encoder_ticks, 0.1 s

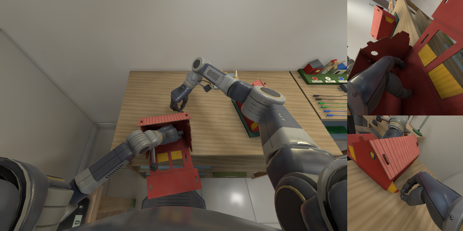R joints 8 68 -82 33 111 -85 -92, 515 -33 907, -15 -3 -99, -41 91 4, 1, tips 16 41 124, 21 52 124, 6 61 125, -10 40 66, -21 39 60. L joints 82 26 -127 110 19 -48 -33, 372 21 866, 41 6 -91, -25 97 -5, 76, tips 7 -7 124, 21 -99 125, 6 -96 125, -10 -40 64, -21 -39 59. Torso joints 662. Base. Head 0 58. Camera 98 0 1509, 53 0 -85, 0 -100 0
2141,2825,1117,2427,3308,1078,1000,1,16,41,124,21,52,124,6,61,125,-10,40,66,-21,39,60,2980,2343,600,3300,2261,1505,1672,76,7,-7,124,21,-99,125,6,-96,125,-10,-40,64,-21,-39,59,662,0,0,2048,2048,2707

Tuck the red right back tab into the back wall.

2136,2826,1119,2417,3310,1075,996,0,16,43,123,21,50,123,6,61,125,-10,40,66,-21,39,60,2975,2335,607,3270,2253,1495,1668,82,15,1,125,24,-95,126,6,-96,125,-10,-40,64,-21,-39,59,661,0,0,2048,2049,2707
